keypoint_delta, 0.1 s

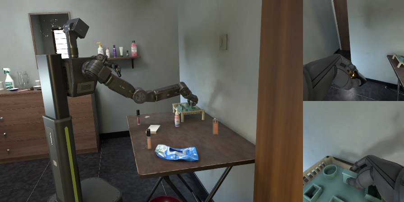R 265 408 1615, -10 85 53, 99 1 16, 6, tips 15 27 105, 22 46 105, 5 46 105, -9 36 47, -18 35 43. L -303 179 2031, 42 79 -45, -74 0 -68, 14, tips 13 -24 105, 19 -50 106, 5 -50 106, -9 -36 47, -18 -35 43. Base. Camera 1252, -1 22 98, 100 6 0

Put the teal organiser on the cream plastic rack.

R500498500506500502494500500t500499500i502499500m497499500r500499500l500500500 L500500500510500510490500491t501480494i498512496m500508497r500501500l501501501 B500500500
